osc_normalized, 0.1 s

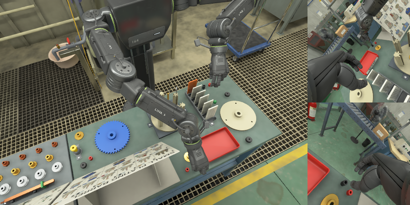R 717 -67 88, 0 0 -100, 100 -5 0, 24, tips 13 21 104, 20 57 105, 5 58 105, -9 34 55, -18 33 50. L 482 133 242, 0 0 -100, -92 38 0, 29, tips 12 -18 105, 19 -60 105, 5 -60 105, -8 -34 55, -18 -32 50. Base. Camera 837 -281 824, -53 21 -82, 44 90 -6

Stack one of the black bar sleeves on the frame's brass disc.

[-0.005, -0.002, -0.056, 0.000, 0.000, 0.000, 0.41, 0.000, 0.000, 0.000, 0.000, 0.000, 0.000, 0.000, 0.000, 0.000, 0.000, 0.000, 0.000, 0.000, 0.000, 0.000, 0.000, 0.000, 0.000, 0.000, 0.000, 0.000, 0.27, 0.000, 0.000, 0.000, 0.000, 0.000, 0.000, 0.000, 0.000, 0.000, 0.000, 0.000, 0.000, 0.000, 0.000, 0.000, 0.000, 0.000, 0.000]
